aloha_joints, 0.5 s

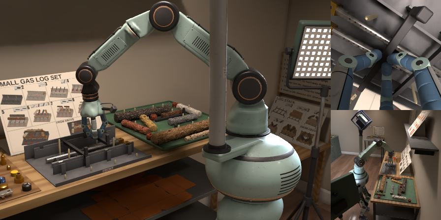R joints -45 44 86 -9 52 -40, 402 375 81, -1 -11 -99, -2 99 -11, 8, tips 0 -16 147, 7 7 145, -8 7 145. Torso joints 317. Base. Camera -848 1095 636, 73 -62 -30, -64 -77 3
[-0.778, 0.769, 1.507, -0.164, 0.903, -0.699, 0.06, 0.000, -0.016, 0.147, 0.007, 0.007, 0.145, -0.008, 0.007, 0.145, 0.317, 0.000, 0.000, 0.000]

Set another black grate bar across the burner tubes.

[-0.784, 0.784, 1.525, -0.199, 0.852, -0.677, 0.00, 0.001, 0.000, 0.139, 0.006, -0.004, 0.141, -0.008, -0.003, 0.142, 0.317, 0.000, 0.000, 0.000]
